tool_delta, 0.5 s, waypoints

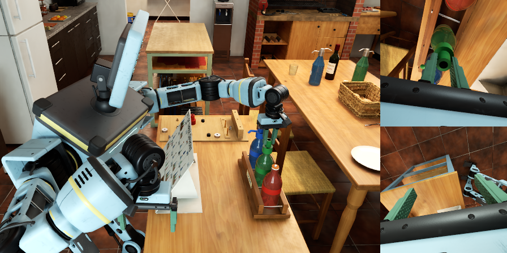R -91 583 521, 0 100 -1, -100 0 3, 110. L 339 688 1067, 0 100 -1, -99 0 -15, 24. Base. Camera 941, 1 50 86, 100 -2 0

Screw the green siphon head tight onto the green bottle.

R499499499 L499498502501499620476 B500500500
